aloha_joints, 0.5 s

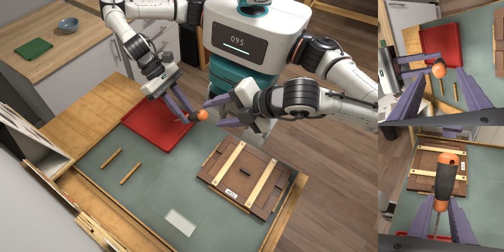R joints 102 44 -90 109 -59 57 -29, 420 -4 187, -1 67 -74, 100 0 -2, 27. L joints 100 55 -75 106 129 -74 55, 419 90 268, 0 -71 -71, 0 71 -71, 58. Torso joints 377. Base. Camera 799 297 798, -46 -37 -81, -59 80 -2
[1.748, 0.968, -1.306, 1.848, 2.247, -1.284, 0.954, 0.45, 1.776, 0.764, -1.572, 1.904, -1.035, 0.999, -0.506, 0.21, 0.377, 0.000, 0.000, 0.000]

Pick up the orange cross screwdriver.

[1.746, 0.972, -1.305, 1.849, 2.248, -1.284, 0.951, 0.45, 1.773, 0.759, -1.569, 1.898, -1.031, 1.001, -0.514, 0.00, 0.377, 0.000, 0.000, 0.002]
